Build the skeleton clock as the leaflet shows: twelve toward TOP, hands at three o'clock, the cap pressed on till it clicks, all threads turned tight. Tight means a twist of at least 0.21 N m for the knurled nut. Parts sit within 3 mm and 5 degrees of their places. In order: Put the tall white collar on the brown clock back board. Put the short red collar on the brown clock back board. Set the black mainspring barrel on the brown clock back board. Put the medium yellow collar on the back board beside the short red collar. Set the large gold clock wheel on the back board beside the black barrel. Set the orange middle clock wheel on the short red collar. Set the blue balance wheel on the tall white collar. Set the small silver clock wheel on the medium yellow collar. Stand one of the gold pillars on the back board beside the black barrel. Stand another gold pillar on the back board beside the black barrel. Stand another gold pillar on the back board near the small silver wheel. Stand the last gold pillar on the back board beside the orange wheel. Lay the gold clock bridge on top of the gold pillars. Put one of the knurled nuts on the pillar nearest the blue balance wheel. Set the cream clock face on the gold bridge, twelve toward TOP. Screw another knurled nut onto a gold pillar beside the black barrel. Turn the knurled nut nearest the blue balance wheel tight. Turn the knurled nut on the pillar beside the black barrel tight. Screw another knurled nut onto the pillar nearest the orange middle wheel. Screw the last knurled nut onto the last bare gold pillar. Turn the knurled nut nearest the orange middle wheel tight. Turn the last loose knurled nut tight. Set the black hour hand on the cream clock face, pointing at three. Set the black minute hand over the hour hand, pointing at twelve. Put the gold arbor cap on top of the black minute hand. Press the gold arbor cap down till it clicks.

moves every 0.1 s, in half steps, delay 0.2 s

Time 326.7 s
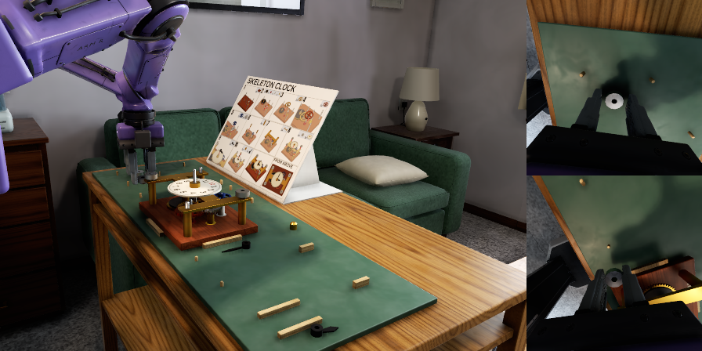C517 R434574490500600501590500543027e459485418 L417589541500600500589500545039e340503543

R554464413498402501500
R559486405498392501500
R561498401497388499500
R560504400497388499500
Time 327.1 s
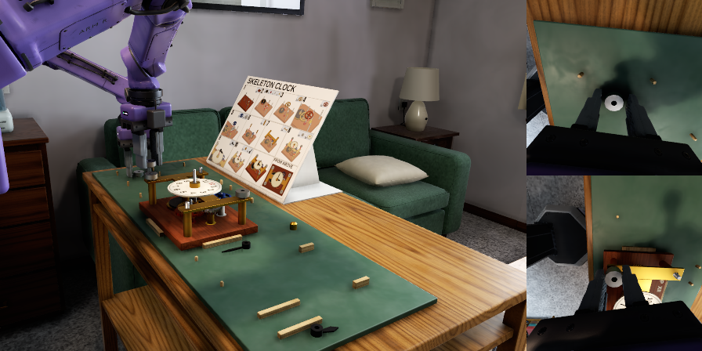C517 R442565478500600501558499582027e467478404 L417590541500600500589500545039e341503543

R560504400497388499500
R560504400498388501500
R560504400500386500500e526488397
R561506401500386500500e519488397
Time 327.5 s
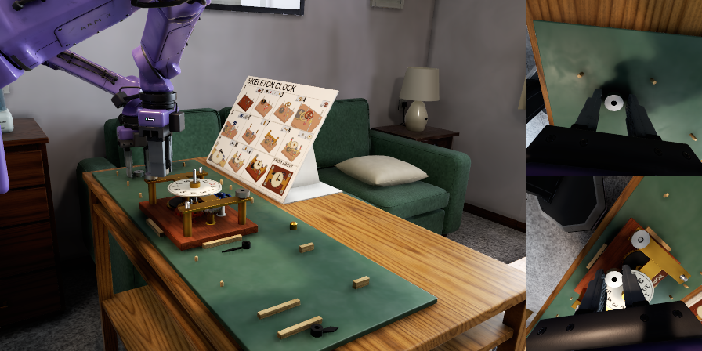C517 R452565462500600500499500600027e474476388 L417590541500600500589500545039e341503543

R559506405499392498500
R553508411497400499500
R544510426497416499500
R532514445497438499500
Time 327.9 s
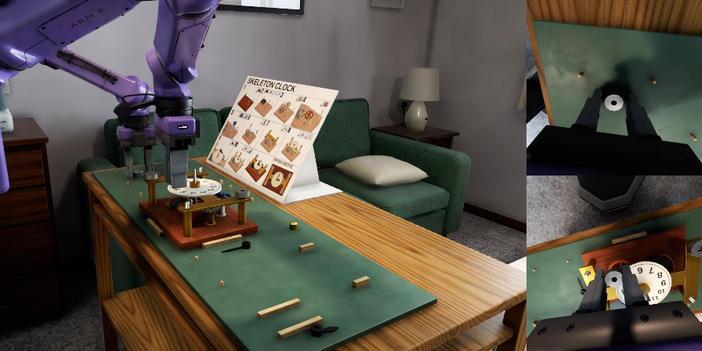C517 R462565446500600501441499581027e477475372 L418590541500600500589500545039e341503543

R521514466497460499500
hold
R504506495500492500500
hold
